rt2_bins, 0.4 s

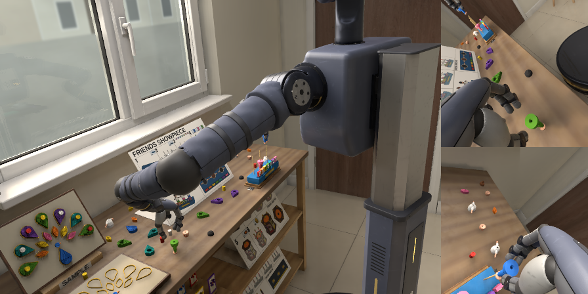R 544 -143 917, 2 1 -100, 76 -65 1, 19, tips 15 27 124, 24 60 126, 6 61 125, -11 43 56, -22 42 51. L 357 459 813, 0 0 -100, -21 98 0, 36, tips 14 -22 124, 24 -72 125, 6 -72 125, -10 -40 66, -21 -39 60. Base. Camera -518 847 1443, 76 -54 -36, -60 -79 -10

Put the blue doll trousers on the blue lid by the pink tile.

0 128 128 125 128 128 128 244 129 132 127 128 127 128 128 129 128 128 127 130 128 127 130 128 128 128 128 128 128 162 128 128 128 128 128 128 128 128 128 128 128 128 128 128 128 128 128 128
